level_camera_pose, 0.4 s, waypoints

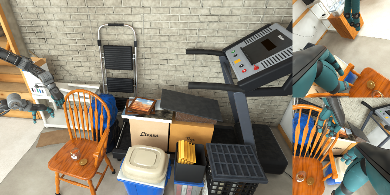R -692 843 1001, 0 100 0, 75 0 66, 91, tips 15 -7 125, 21 100 126, 4 100 125, -13 101 122. L -660 873 1176, -6 100 7, -79 -9 60, 8, tips 15 -30 125, 15 -63 126, 6 -43 74, -10 -40 66. Base. Camera 1931, -1 57 82, 100 2 0
R327711500500600500575500566091t500500500i500500500m500500500r500500500 L335718544494600507421491560008t500500500i500500500m500500500r500500500 B500500500

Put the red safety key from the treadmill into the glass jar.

R327711500500600500575500566092t501499500i500501500 Li500499500 B522500503
